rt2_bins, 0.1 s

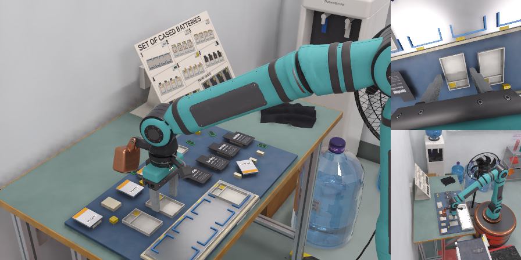R 640 123 38, 0 0 -100, 2 100 0, 63. Camera 34 904 863, 47 -71 -53, -84 -55 0

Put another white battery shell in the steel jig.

0 128 128 126 128 128 128 108
